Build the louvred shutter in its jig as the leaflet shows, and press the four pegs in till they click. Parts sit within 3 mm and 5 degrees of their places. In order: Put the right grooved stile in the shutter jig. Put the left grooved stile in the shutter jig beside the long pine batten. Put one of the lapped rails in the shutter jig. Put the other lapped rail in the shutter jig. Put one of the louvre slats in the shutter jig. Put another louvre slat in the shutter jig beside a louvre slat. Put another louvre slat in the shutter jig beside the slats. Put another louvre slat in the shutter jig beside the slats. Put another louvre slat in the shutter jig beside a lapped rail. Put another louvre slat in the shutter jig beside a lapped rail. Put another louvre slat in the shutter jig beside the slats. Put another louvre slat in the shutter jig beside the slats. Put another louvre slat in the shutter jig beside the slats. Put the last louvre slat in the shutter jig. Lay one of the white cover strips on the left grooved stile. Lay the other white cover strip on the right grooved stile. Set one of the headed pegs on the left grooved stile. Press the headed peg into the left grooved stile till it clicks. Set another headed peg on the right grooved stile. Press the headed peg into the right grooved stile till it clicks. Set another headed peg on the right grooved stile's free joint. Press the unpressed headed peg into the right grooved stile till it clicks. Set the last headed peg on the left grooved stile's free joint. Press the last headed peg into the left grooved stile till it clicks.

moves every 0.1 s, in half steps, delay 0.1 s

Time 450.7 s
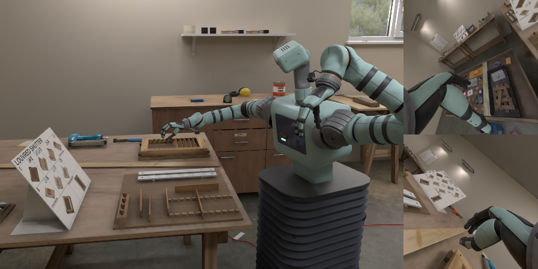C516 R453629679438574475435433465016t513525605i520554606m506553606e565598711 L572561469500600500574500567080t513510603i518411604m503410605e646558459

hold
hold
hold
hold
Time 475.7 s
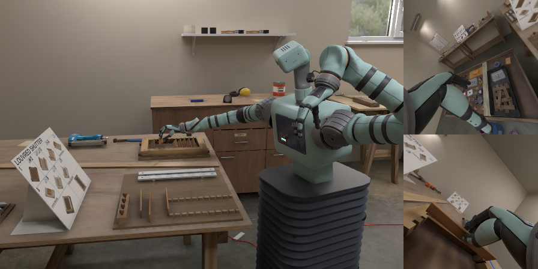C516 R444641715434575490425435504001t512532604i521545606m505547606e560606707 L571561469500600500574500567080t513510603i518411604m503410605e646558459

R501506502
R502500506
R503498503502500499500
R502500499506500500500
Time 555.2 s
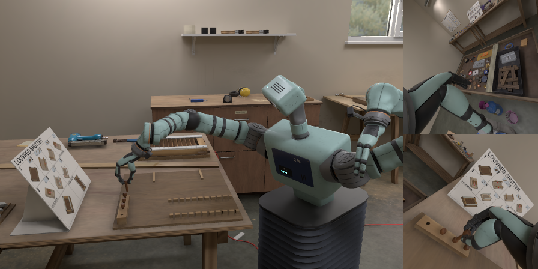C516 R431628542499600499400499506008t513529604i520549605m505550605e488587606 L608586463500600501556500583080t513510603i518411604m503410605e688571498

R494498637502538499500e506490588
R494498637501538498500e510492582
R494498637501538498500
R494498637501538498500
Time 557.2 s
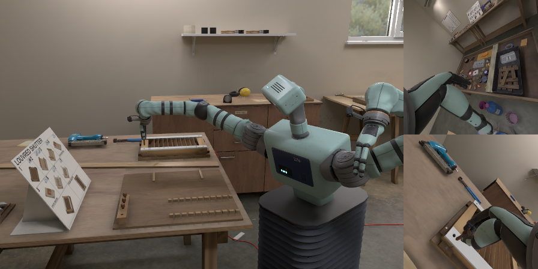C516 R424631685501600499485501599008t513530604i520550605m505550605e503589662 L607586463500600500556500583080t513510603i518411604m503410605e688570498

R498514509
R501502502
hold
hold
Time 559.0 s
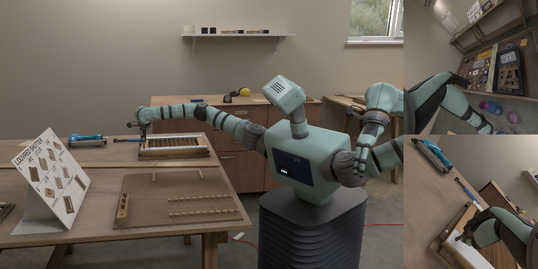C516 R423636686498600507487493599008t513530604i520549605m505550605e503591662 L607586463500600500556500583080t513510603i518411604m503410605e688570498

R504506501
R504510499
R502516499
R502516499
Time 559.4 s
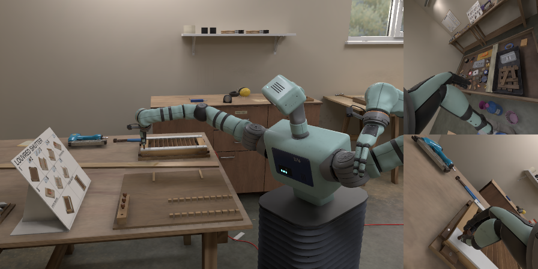C516 R423639686498600507487493599008t513530604i520549605m505550605e502591662 L607586463500600500556500583080t513510603i518411604m503410605e688570498

R502516499
hold
R502504501
hold
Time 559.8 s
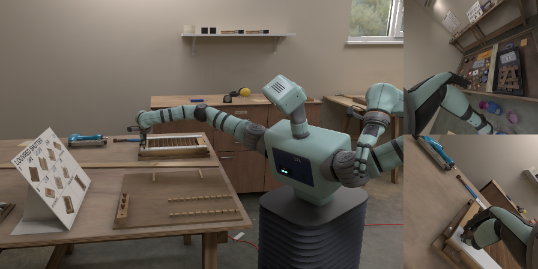C516 R423641686498600507487492599007t513530604i520549605m505550605e502592662 L608586463500600500556500583080t513510603i518411604m503410605e688570498

hold
R500500500t501512496i499493498m500492497
R500496500t500504499i500498499m500497499
R502490501491500498500t500499500i500501500m500501500
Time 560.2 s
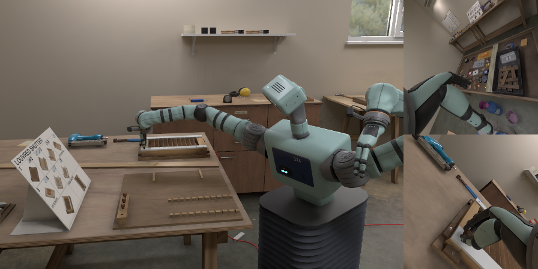C516 R423641686498600507487492599008t513530604i520549605m505550605e502592662 L608586463500600500556500583080t513510603i518411604m503410605e688570498

R503482503484500496500t500499500i500502500m500501500
R503476503t500499500i499502500m500502500
R504474501
R504482501500500500500t500499500
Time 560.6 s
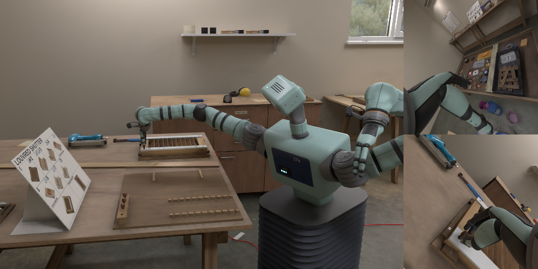C516 R423638686500600500487500599012t513527604i520552605m505552606e502592662 L607586463500600500556500583080t513510603i518411604m503410605e688570498

Ri500501500
hold
Rt500499500
Rt500503500i501497500m500497500
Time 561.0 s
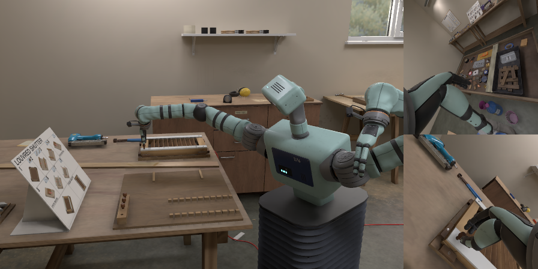C516 R423637686500600500487500599014t513527604i519553605m505553606e502591661 L607586463500600500556500583080t513510603i518411604m503410605e688570498

R504496499t500505500i500495500m500494500
Ri500495500
Rt500505500i500494500m500494500
Rt500504500i500495500m500494500
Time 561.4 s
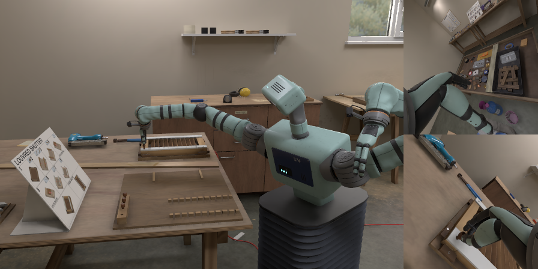C516 R423637686500600500487500599004t513531604i520548606m505548606e502591662 L607586463500600500556500583080t513510603i518411604m503410605e688570498

Rt500504500i500494500m500495500
Ri500498500m500499499
R502502499t500506498i499496499m500497498
R502506499t501512495i498493497m500493496
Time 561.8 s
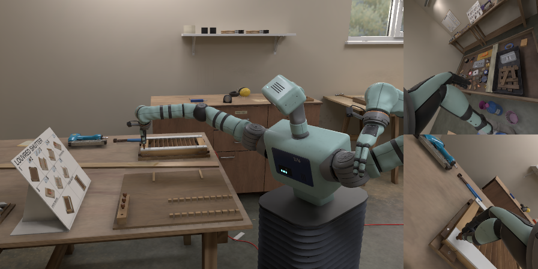C516 R423637686500600500487500599000t513534605i520543606m505543606e502591662 L607586463500600500556500583080t513510603i518411604m503410605e688570498

R504508499t502518492i497490496m499491496
R502512499t502514494i498493497m499493497
R500516500t501508497i499495498m500497499
R501520502t501505498i499496498m500499499
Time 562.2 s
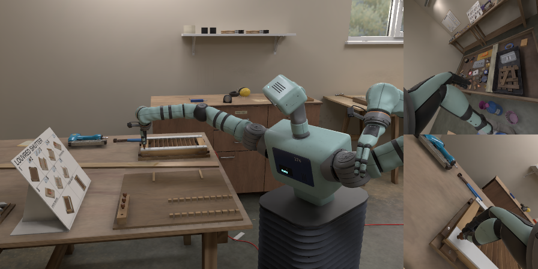C516 R423638686500600501487499599000t513536604i520543606m505540604e502592662 L608586463500600501556500583080t513510603i518411604m503410605e688570498

R501524502
R501522502m500499500
R501520502i499496499
R500518500
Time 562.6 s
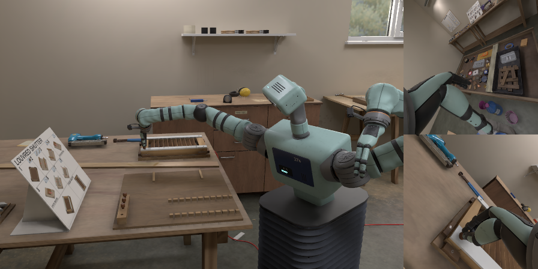C516 R423641686500600501487499599000t513536604i520543605m505540604e502592662 L608586463500600501556500583080t513510603i518411604m503410605e688570498

R500516500
hold
hold
R500498500t500504499i499498499m500501500
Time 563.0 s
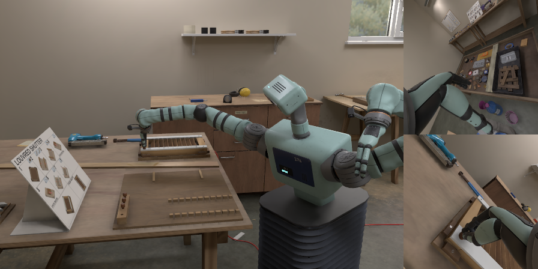C516 R423642686500600501487499599000t513536604i520542606m505540604e501593661 L608586463500600501556500583080t513510603i518411604m503410605e688570498

R500478500t500497500i500504500m500507501
R502450501t500489501i501511501m501514501
R510430491498496501500t500486501i501512500m500514501
R512442447498476501500i499511500
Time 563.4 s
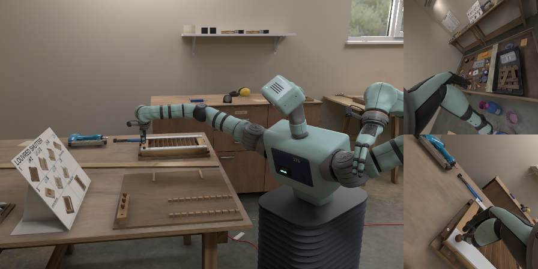C516 R423637686500600500487500599001t513532604i521546606m505547605e502592662 L607586464500600500556500583080t513510603i518411604m503410605e688570498

R512464401500456500500i499506499
R509482377500444500500m500502500
R507494367500438500500
R508498365500436500500
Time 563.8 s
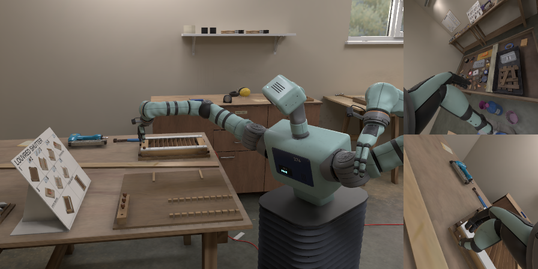C516 R425629668500600500459500591022t513522605i520556605m505557605e507589667 L608586463500600500556500583080t513510603i518411604m503410605e688570498

R509496362498434499500
R509496362498434499500
R508498363498436499500
R508498363498436499500
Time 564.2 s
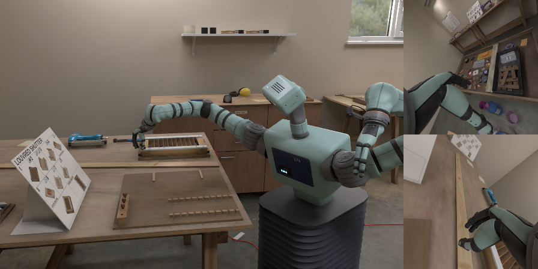C516 R426628638500600501421499561023t513521605i520557605m506557605e507588666 L607586463500600500556500583080t513510603i518411604m503410605e688570498

R507498361498434501500e473492464
R509498362498434501500
R509496362498436501500
R509498362498436499500
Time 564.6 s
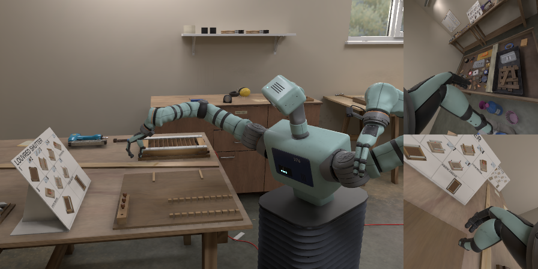C516 R427629604500600501401500510023t513521605i520557605m506557605e502587659 L607586463500600500556500583080t513510603i518411604m503410605e688570498

R508498363498434499500
R508498365498434501500
R508498363498436501500
R508496363498436501500
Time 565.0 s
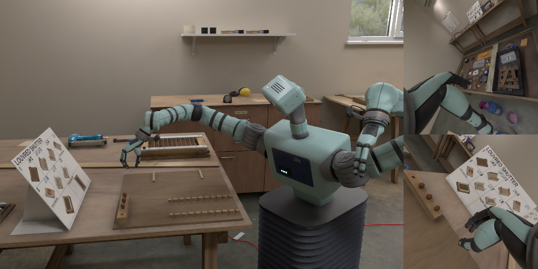C516 R429629574500600501407501462023t513521605i520557605m506557605e494587646 L607586463500600500556500583080t513510603i518411604m503410605e688570498

R509498362498434501500
R508500365498434501500e474520393
R507506369498438501500
R502528394497452503500
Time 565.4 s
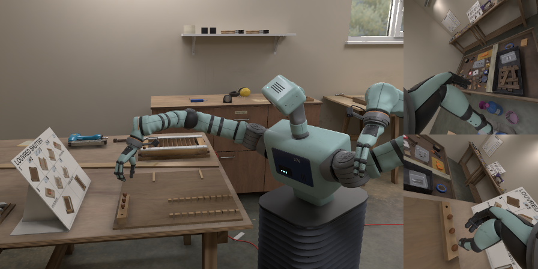C516 R430629545501600501436501423023t513521605i520557605m506557605e487591625 L607586463500600500556500583080t513510603i518411604m503410605e688570498

R496552426497468503500
R495552460498482501500
R496542485
R499522496
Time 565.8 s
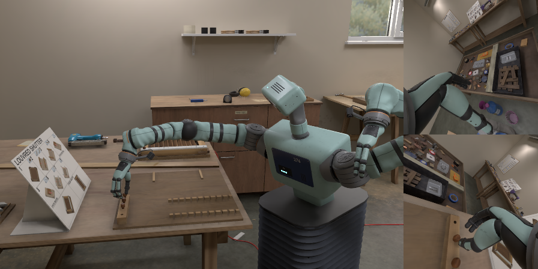C516 R429639530501600500454501411023t513521605i520557605m506557605e485599608 L607586463500600500556500583080t513510603i518411604m503410605e688570498

hold
hold
hold
hold
hold
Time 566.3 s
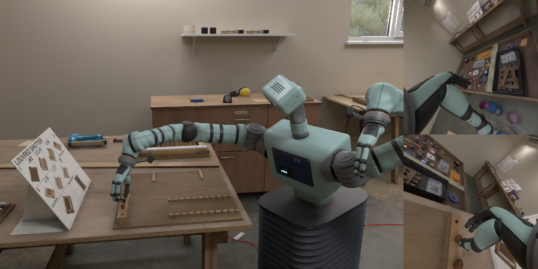C516 R428641530500600500454500411023t513521605i520557605m506557605e485601607 L608586463500600500556500583080t513510603i518411604m503410605e688570498

R501498504
R502498506
hold
R503496503
hold
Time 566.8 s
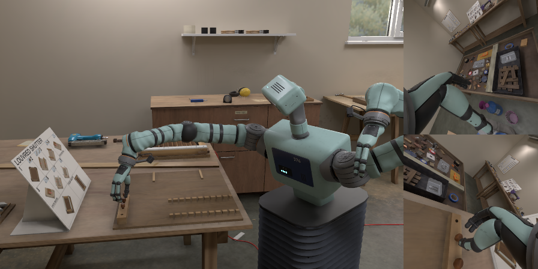C516 R428641530500600500454500411023t513521605i520557605m506557605e485601608 L607586463500600500556500583080t513510603i518411604m503410605e688570498

hold
R502512501
R502526501
R502530501
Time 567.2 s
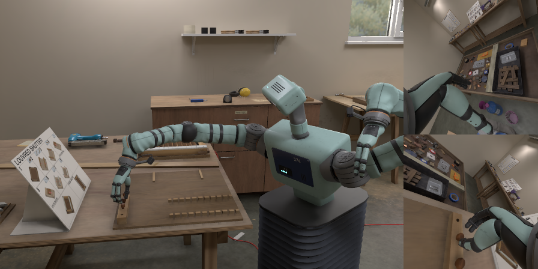C516 R428642530500600500454500411023t513521605i520557605m506557605e485601608 L608586463500600500556500583080t513510603i518411604m503410605e688570498

R501526504
R503514503
hold
hold
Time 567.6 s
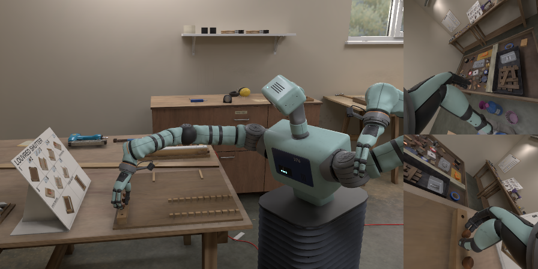C516 R428648530500600500454500411023t513521605i520557605m506557605e485604608 L607586463500600500556500583080t513510603i518411604m503410605e688570498

hold
Rt500507500i500496500m500495500
hold
Rt500507500i500496500m500495500
Rt499506500i500496500m500495500
